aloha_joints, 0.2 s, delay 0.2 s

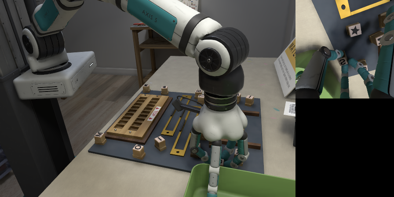R joints 38 53 63 4 65 -41, 611 -406 36, 3 6 -100, 100 3 3, 21, tips 0 -19 146, 111 -36 131, 10 14 146, -11 16 146, -109 -35 133. Torso joints 534. Base. Camera 523 -822 408, -12 89 -45, 99 8 -10
[0.659, 0.932, 1.092, 0.074, 1.135, -0.722, 0.13, 0.000, -0.019, 0.146, 0.111, -0.036, 0.131, 0.010, 0.014, 0.146, -0.011, 0.016, 0.146, -0.109, -0.035, 0.133, 0.534, 0.000, 0.000, 0.000]

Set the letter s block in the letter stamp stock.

[0.660, 0.928, 1.090, 0.073, 1.141, -0.721, 0.12, 0.000, -0.017, 0.146, 0.110, -0.036, 0.132, 0.010, 0.014, 0.147, -0.011, 0.015, 0.145, -0.111, -0.036, 0.131, 0.534, 0.000, 0.000, 0.000]
